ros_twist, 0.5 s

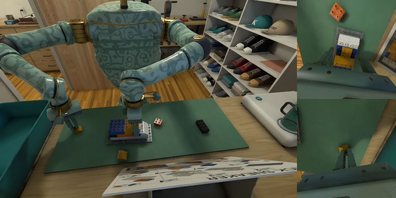R 467 -256 881, 0 0 -100, 43 -90 0, 8. L 511 16 913, -1 0 -100, 100 -6 -1, 78. Base. Camera 880 21 1366, -75 9 -65, 12 99 0

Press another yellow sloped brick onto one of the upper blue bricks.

right_twist: {linear: {x: 0.014, y: 0.092, z: 0.090}, angular: {x: 0.00, y: 0.00, z: -0.24}}
right_gripper: {position: 0.000}
left_twist: {linear: {x: 0.002, y: 0.133, z: 0.030}, angular: {x: 0.00, y: 0.00, z: 0.06}}
left_gripper: {position: 0.078}
cmd_vel: {linear: {x: 0.000, y: 0.000}, angular: {z: 0.000}}
